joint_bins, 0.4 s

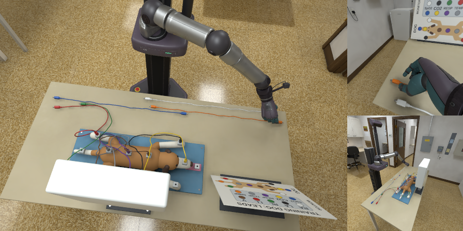R joints -58 82 31 55 67 -39 -22, 352 710 44, 0 61 -79, 100 0 0, 12, tips 15 28 125, 16 66 125, 6 43 74, -10 40 66, -22 39 60. Torso joints 756. Base. Camera 920 159 1079, -44 0 -90, -12 99 5

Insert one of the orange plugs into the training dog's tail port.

120 147 129 100 132 131 118 31 128 128 128 128 128 128 128 128 128 128 128 128 128 128 128 128 128 128 128
